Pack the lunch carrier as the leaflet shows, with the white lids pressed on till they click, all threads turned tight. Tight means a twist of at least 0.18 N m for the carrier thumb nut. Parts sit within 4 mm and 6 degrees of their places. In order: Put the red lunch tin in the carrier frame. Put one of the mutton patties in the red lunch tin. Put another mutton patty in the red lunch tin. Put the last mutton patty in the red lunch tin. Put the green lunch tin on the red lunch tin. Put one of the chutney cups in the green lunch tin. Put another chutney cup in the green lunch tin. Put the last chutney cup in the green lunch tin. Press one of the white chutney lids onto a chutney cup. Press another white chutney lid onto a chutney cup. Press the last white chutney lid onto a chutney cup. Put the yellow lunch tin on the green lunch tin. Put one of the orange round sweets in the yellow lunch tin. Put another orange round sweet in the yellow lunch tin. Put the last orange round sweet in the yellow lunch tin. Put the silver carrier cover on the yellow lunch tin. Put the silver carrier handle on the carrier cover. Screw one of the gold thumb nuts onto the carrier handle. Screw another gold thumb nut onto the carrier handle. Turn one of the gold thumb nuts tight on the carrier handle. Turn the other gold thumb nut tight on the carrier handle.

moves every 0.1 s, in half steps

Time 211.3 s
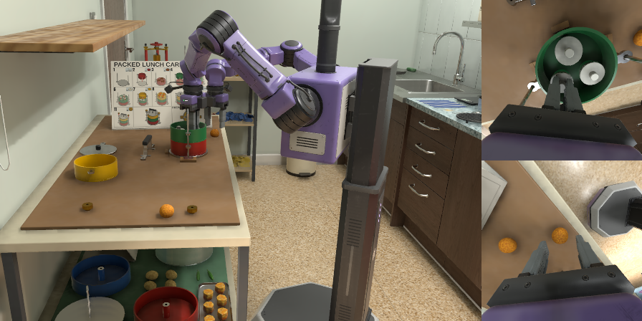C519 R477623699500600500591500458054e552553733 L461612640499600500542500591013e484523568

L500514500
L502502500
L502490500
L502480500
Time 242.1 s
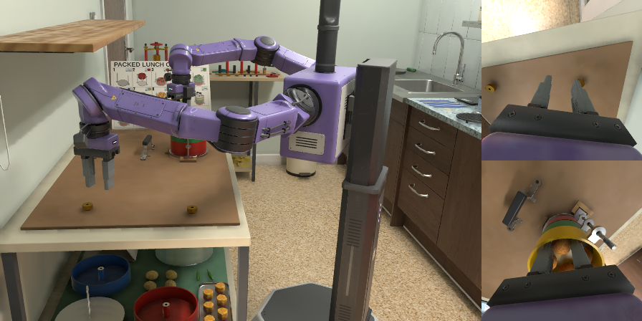C519 R450605652500600500564500577035e523547693 L416612513500600500404500527040e498570499

R500500502
hold
R500500500500500500504
hold
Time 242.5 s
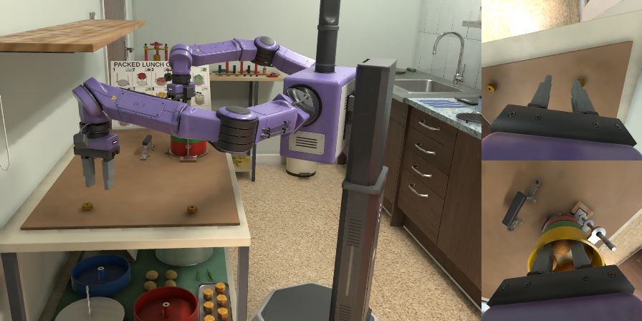C519 R449605652500600500564500577035e523547693 L416612514500600500404500527040e498570499

hold
hold
R502496502
R502476502
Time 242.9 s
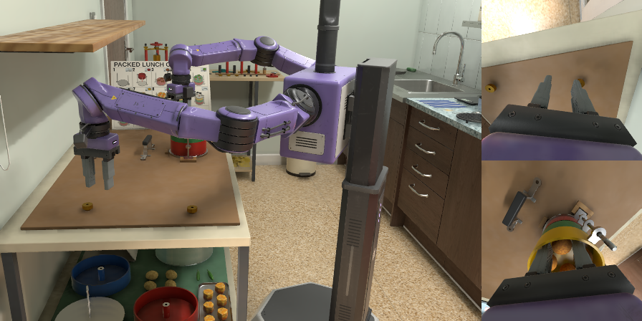C519 R449605652500600500564500577039e523547693 L416612514500600500404500527040e498570499

R500448504
R497412512500496500500
R495388522500490500500
R493388532500486500500
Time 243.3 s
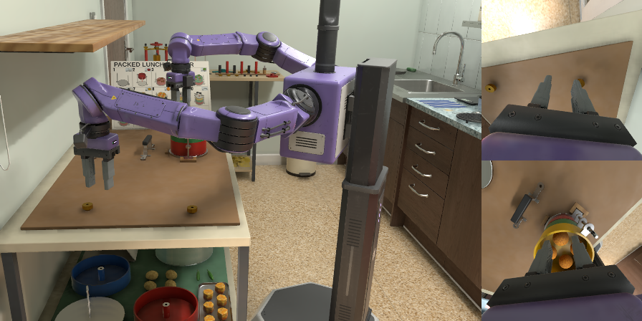C519 R449593654500600500562500578039e525542691 L416612513500600500404500527040e498570499

R494406536500486500500
R495442526
hold
R500494504500498500500
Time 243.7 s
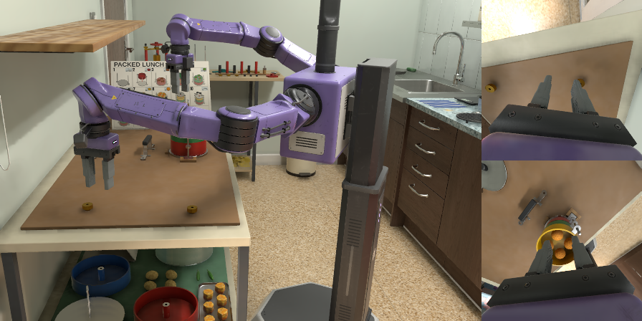C519 R448581659500600500557500582039e526538689 L416612514500600500404500527040e498570499

hold
hold
B500500499
B500500494
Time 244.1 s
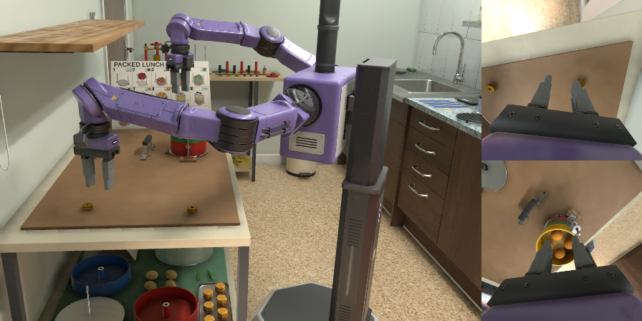C519 R448581659500600500557500582039e526537689 L416612514500600500404500527040e498570499

B500500484
B500500471
R500500504 L500498504 B500500458
R500500506 L500498506 B500500448
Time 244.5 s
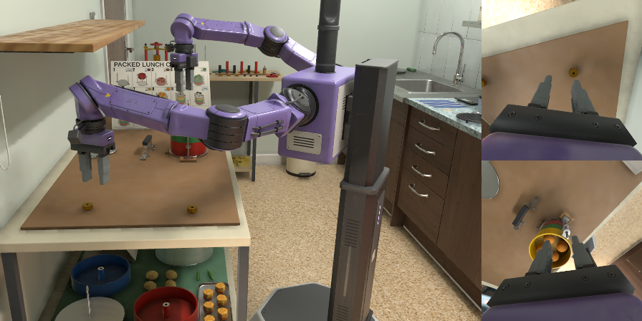C519 R452581668500600500563500578039e532537692 L409612525500600500406500533040e490570505

L498498506 B500500439
R502500504 B500500431
B500500424
B500500420
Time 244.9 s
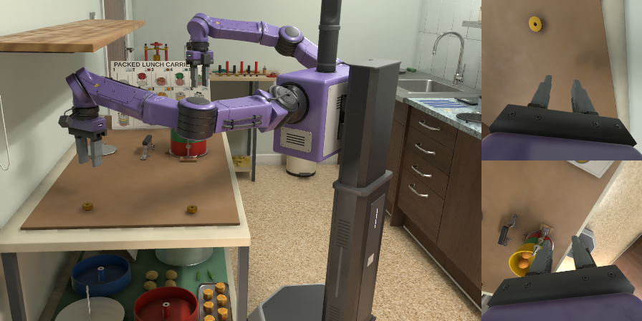C519 R463581688500600500574500567039e548537700 L398612554500600500412500548040e472569524

L502498504 B500500417
B500500416
R502498500 B500500417
B500500420
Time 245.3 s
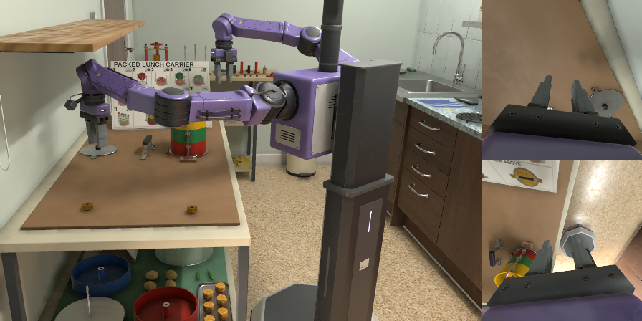C519 R488581715500600500589500545039e571537704 L390612603500600500428500569040e455569551

B500500425
B500500431
L500500498 B500500440
B500500449
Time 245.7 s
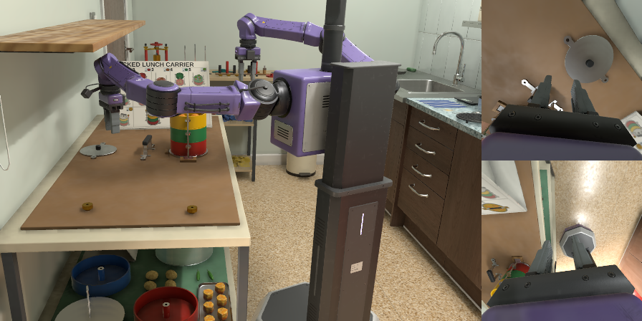C519 R511581731499600500596501527039e590537704 L392612640500600500443500582040e446569576

R498500498 L498500496 B500500460
B500500471
L500500496 B500500484
R496500498 L500500494
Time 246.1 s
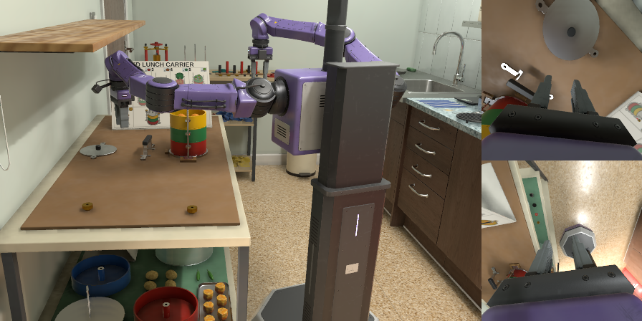C519 R522581736499600500598501518039e598537702 L396612657500600500451500587040e443569588

hold
hold
hold
R502500500
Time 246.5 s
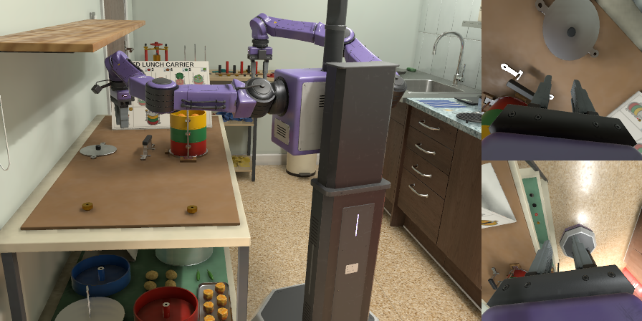C519 R521581736500600500598500518039e597538702 L396612656500600500451500587040e443570588

hold
hold
hold
L475510487500498500500
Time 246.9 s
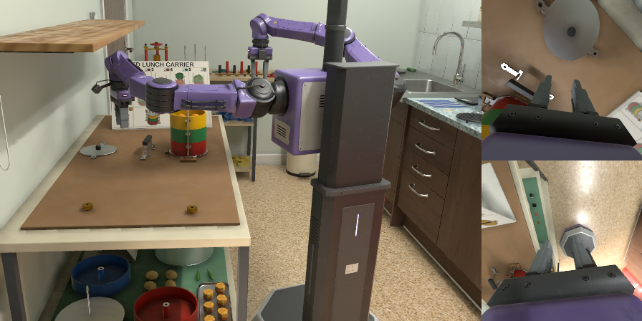C519 R521581736500600500598500518039e597538702 L396612656500600500451500587040e443570588

L449520472500494500500
L414534456500490500500
L398540446500488500496
L408546452
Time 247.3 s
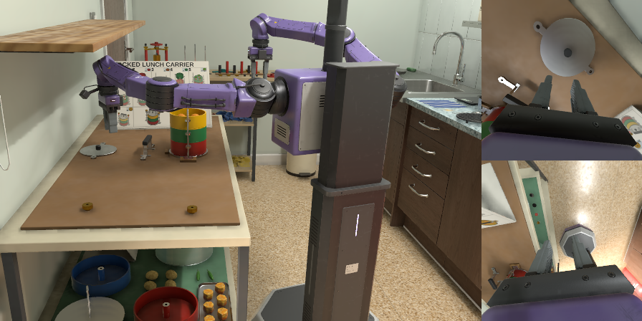C519 R521581736500600500598500518039e597537702 L384617650501600500447500585036e443569590

L434544465500494502500
L467532481
L486516493
hold
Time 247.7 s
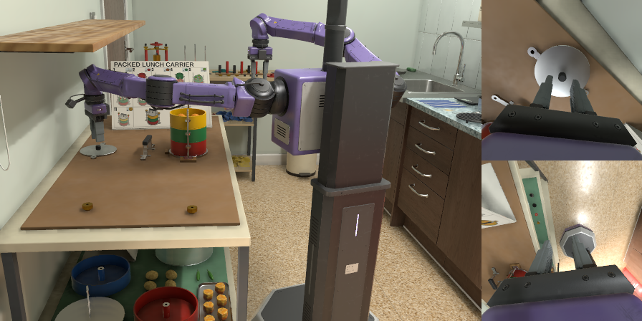C519 R521581736500600500598500518039e597537702 L376623645500600500444500583036e442568594

hold
hold
L500516502
L500534502
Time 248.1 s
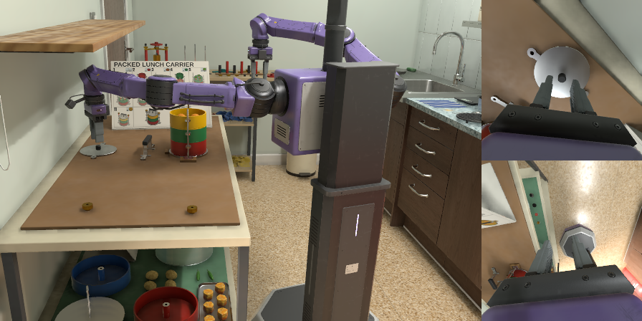C519 R521581736500600500598500518039e597538702 L375623645500600500444500583036e442568594

L500548500
L500546500
L500532500
hold
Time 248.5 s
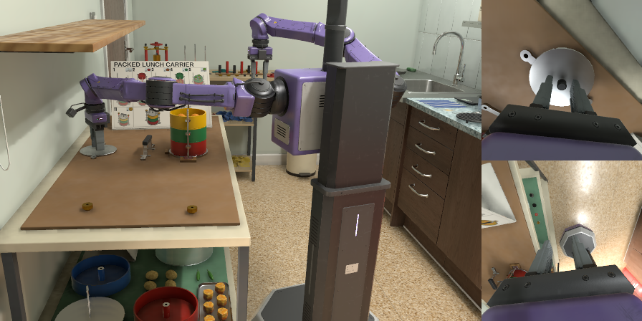C519 R521581736500600500598500518039e597538702 L375631645500600500444500583036e442569595

hold
hold
L500500500500500500464
hold
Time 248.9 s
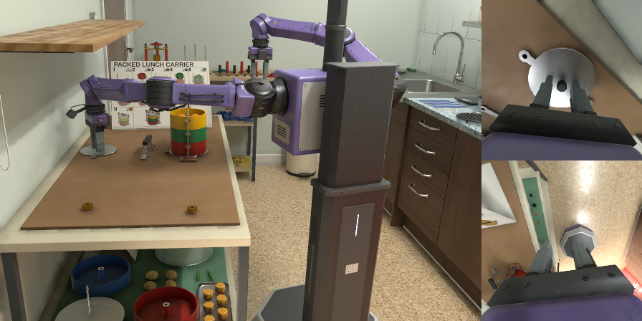C519 R521581736500600500598500518039e597538702 L375632645500600500444500583028e442569595

hold
hold
hold
hold
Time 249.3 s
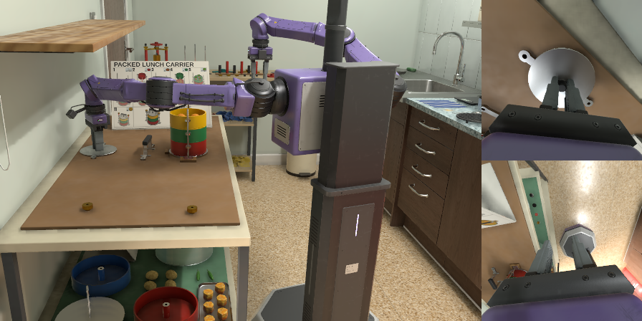C519 R521581736500600500598500518039e597538702 L375632645500600500444500583017e442569595

L504480504
L513462511500502500500
L538450534500506500500
L567452557500512500500
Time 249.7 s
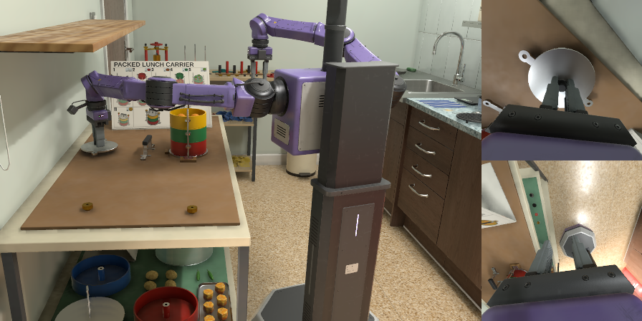C519 R521581736500600500598500518039e597538702 L377627647500600500445500584017e442568594

L592456580500516500500
L604456592500518500500
L610456599500520498500
L612456599500520498500
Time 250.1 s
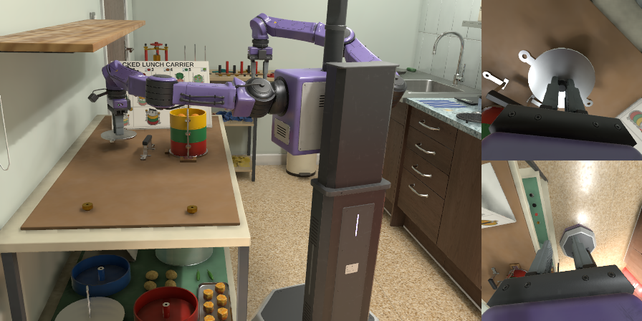C519 R521581736500600500598500518039e597538702 L393620662499600500454500589017e442567593

L614458601500520498500
L612458597500520500500e500474540
L598464584500518500500
L577472567500514498500
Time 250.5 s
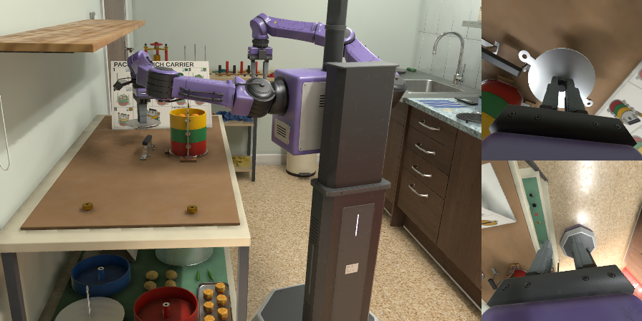C519 R521581736500600500598500518039e597537702 L412613678499600500465500593017e442562600

L548484540
L523492521
L506496506
hold
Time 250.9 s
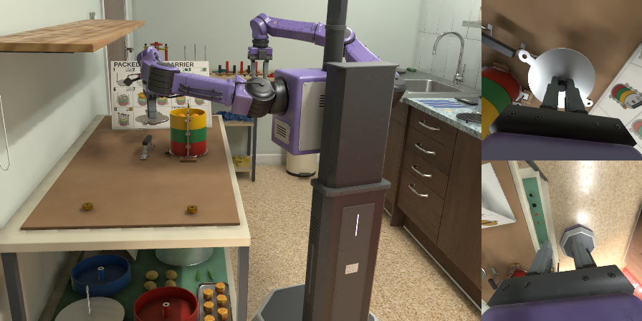C519 R521581736500600500598500518039e597537702 L418611683500600500468500595017e442560603

hold
hold
hold
B500500503
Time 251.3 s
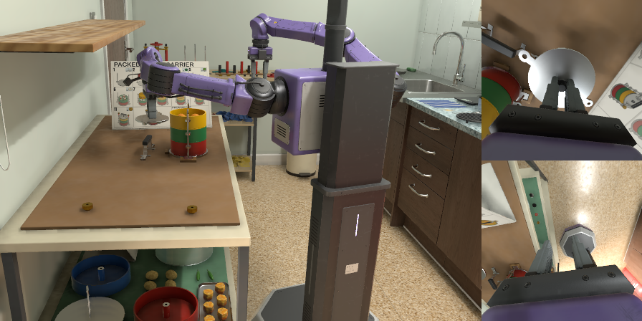C519 R521581736500600500598500518039e597537702 L417611683500600500468500595017e442560603

B500500510
B500500522
R498500498 L500500496 B500500536
B500500548
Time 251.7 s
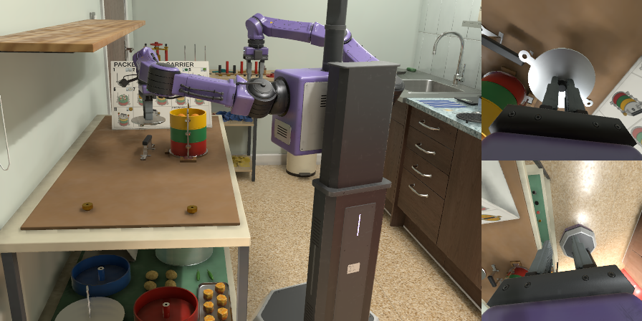C519 R515581733499600500597501523039e592537703 L414611675500600500463500593017e443560596

L498500494502500500500 B500500558
B500500566
R500498498 B500500573
B500500578
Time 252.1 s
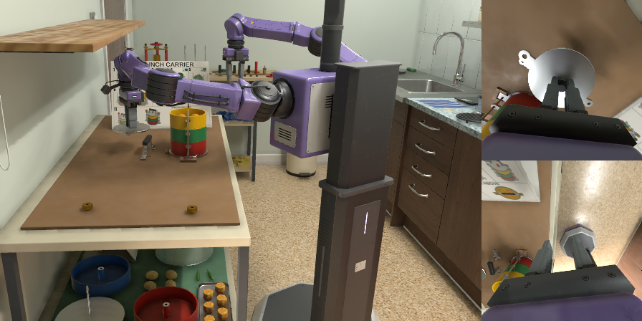C519 R493581720500600500592500540039e575538704 L405611644500600500447500585017e448561571

L500498498 B500500582
R500500498 B500500584
B500500584
B500500582
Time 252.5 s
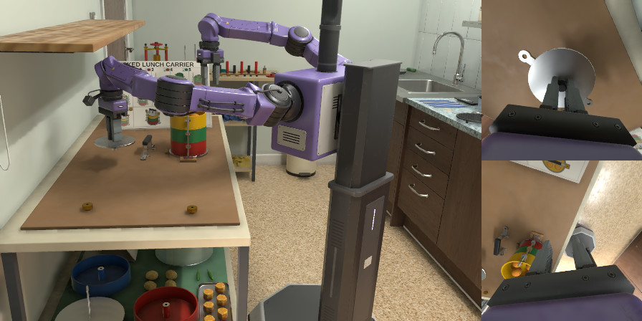C519 R469581696500600500580500560039e553538701 L401611602500600500428500570017e460561542

B500500578
B500500572
B500500564
B500500555
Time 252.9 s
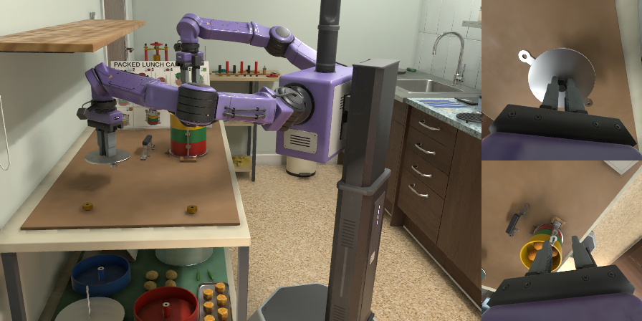C519 R454581672500600500565500576039e535538693 L406611566500600501416500554017e476561519

L502498504 B500500545
R502500504 B500500533
L500498504 B500500521
L500498504
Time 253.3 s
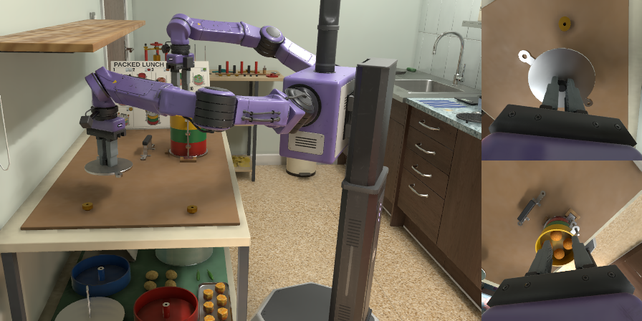C519 R448581659500600500557500582039e526538689 L412611549500600501410500545017e486561509

R502498506 L498498506
hold
hold
R500500500
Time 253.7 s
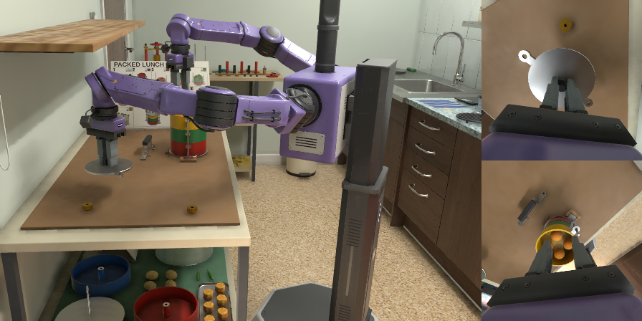C519 R448581660500600500557500582039e526537689 L412611549500600500410500544017e486560509

hold
hold
hold
R525500515500492500500 L517488523500504500500
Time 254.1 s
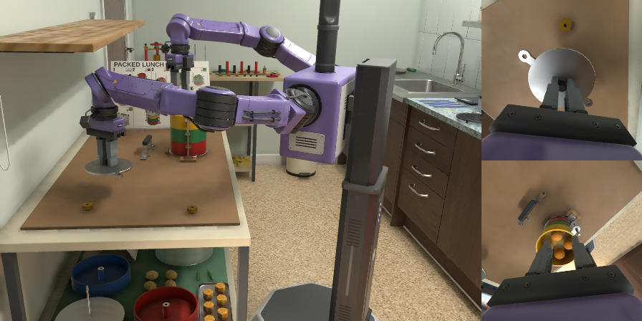C519 R448581659500600500557500582039e526537689 L412611549500600500410500544017e486560509

R551500532500484500500 L534474549500508500500
R589498556500474500500 L560458582500512500500
R613498573500468500500 L577444605500516500500
R630498582500464500500 L585438618500518500500
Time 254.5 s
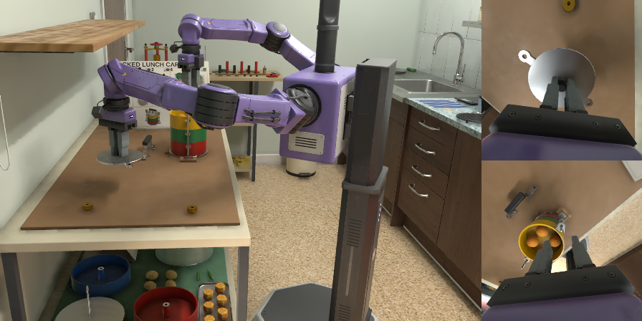C519 R457581665500600500549500587039e535533704 L418607557500600500413499548017e487558509

R634500582500460500500 L587438622500518500500
R634500582500460498500 L587440620500518498500e485458531
R630500580500460498500 L589440620500518498500
R613500571500466498500 L589438622500520498500
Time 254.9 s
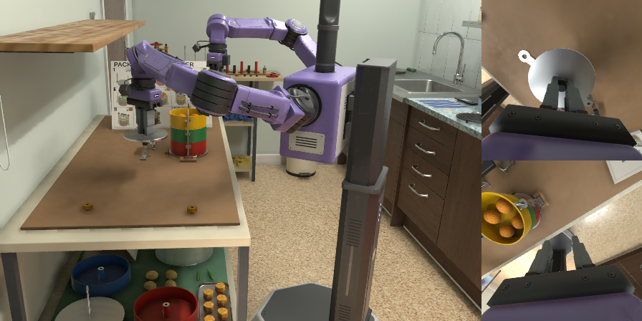C519 R482581681499600500525500597039e555532723 L434595580500600500419500559017e485551514

R593502556500474498500 L587438622500520500500
R558502536500484498500 L583440625500520500500
L578444629502520500500e481438579
L568450635502520498500e480442595
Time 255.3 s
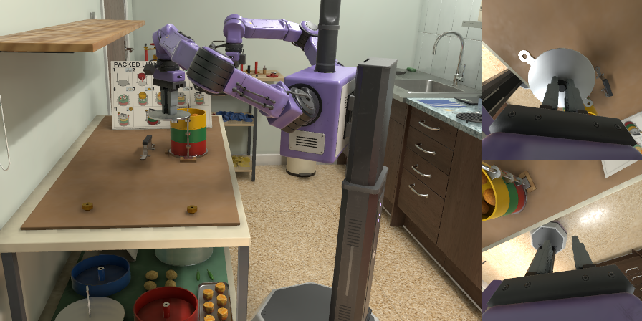C519 R494581688499600499514501599039e567534730 L449585601499600499426500568017e482540525

L558456642502520498500e479446611
L543464650502520500500e479452627
L529474657502520500500e482464637
L511486656502520500500e482482643
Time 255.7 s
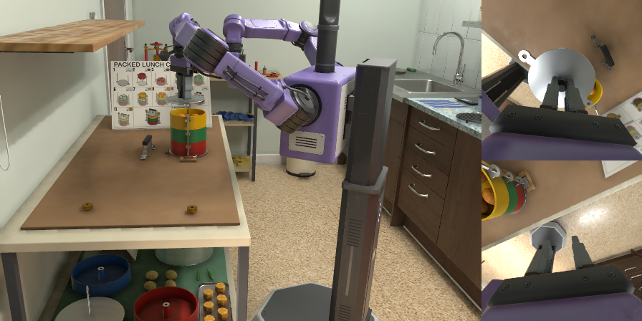C519 R494581688499600500513500599039e567534730 L457578626500600500435500576017e479531545

L498502644502518500500
L491528609502512500500
L491546570502508502500
L493542532
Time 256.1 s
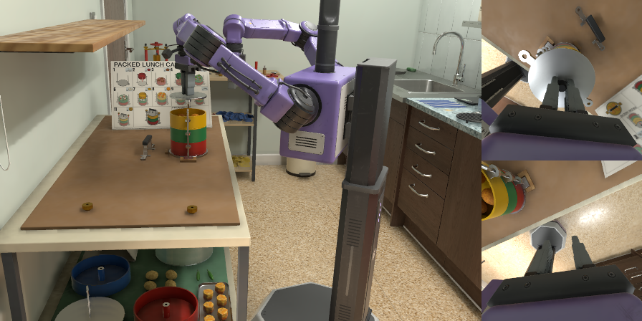C519 R494581689499600500513501599039e567534730 L456581646500600499442501581017e476532564

hold
hold
hold
L500500502
